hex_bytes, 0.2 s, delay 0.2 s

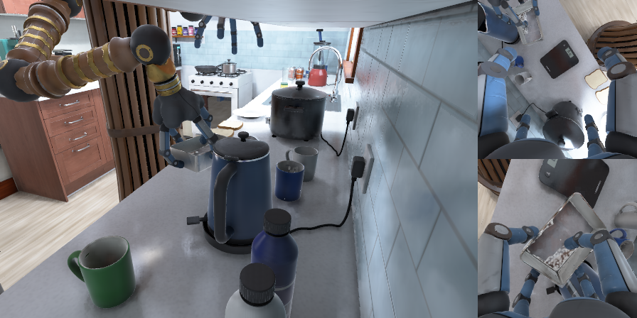R -117 291 688, 24 93 27, 78 -1 -63, 105, tips 0 -62 178, 32 0 171, 1 63 179, -62 0 179. L -36 32 1007, -1 96 -26, -98 3 18, 195, tips 0 110 179, 110 0 179, 0 -110 179, -110 0 179. Camera 434, 0 43 91, 100 -1 0

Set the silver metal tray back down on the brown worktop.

67872F84B89F81A68A894800800800800800800800800800800800800800800800800800800000800800800800800800800800800800800800
